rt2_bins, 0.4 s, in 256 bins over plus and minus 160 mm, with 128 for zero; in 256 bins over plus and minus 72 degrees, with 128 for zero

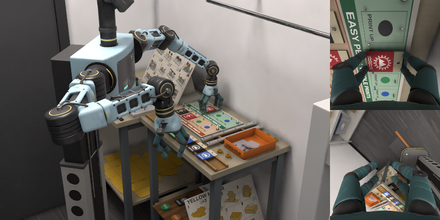R 364 -298 288, 17 0 -98, -98 0 -17, 30, tips 19 -23 131, 19 23 131, -19 23 131, -19 -23 131. L 358 601 18, 0 0 -100, 72 69 -1, 75, tips 19 44 131, 19 -47 131, -19 -46 131, -19 45 131. Base. Camera 636 -1456 1018, -22 87 -44, 97 24 -2

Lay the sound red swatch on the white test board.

0 128 128 128 128 128 128 186 128 128 128 128 128 128 128 128 128 128 128 128 128 128 126 128 128 128 119 128 128 128 128 128 128 128 128 128 128 128 128 128 128 128
